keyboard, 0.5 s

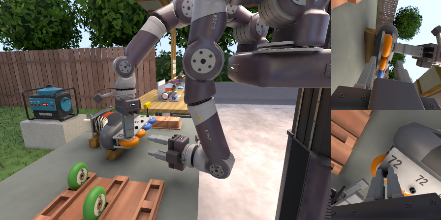R -133 231 591, 0 100 0, -57 0 82, 12. L -47 264 552, -85 0 52, 0 -100 0, 42. Base. Camera 353, -1 25 97, 100 2 0

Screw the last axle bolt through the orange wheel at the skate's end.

R> z15
